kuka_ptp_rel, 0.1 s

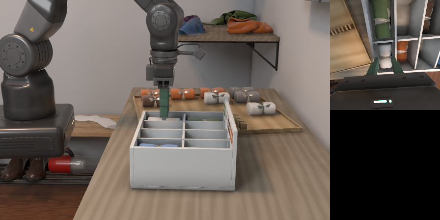R joints 18 33 101 0 47 -11, 439 -191 107, 0 0 -100, -12 -99 0, 36. Torso joints 425. Base. Camera 363 -1267 419, 7 96 -28, 100 -7 0

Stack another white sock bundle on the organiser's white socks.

PTP_REL {A1 -2.28, A2 -1.59, A3 0.81, A4 0.01, A5 0.77, A6 2.28}
GRIP(54.0)
